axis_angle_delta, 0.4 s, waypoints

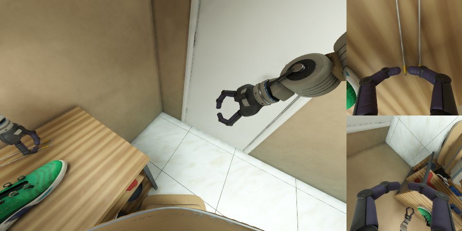R 401 -163 210, 39 42 -82, -90 0 -43, 14, tips 0 -16 130, 0 15 131. L 354 624 24, 0 0 -100, 86 50 0, 13, tips 0 15 130, 0 -15 130. Base. Head 0 48. Camera 104 1 520, 67 0 -74, 0 -100 0

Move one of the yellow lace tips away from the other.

right position: 0.0 0.0 0.0; gripper: 1.5; thumb: 0.0 0.0 0.0; index: 0.0 0.0 0.0
left position: 0.5 -0.9 -1.4; rotation: 0.02 0.04 1.00 2.7; gripper: 1.4; thumb: 0.0 0.0 0.0; index: 0.0 0.0 0.0
base: 0.0 0.0 0.0
head: 0.0 -0.1
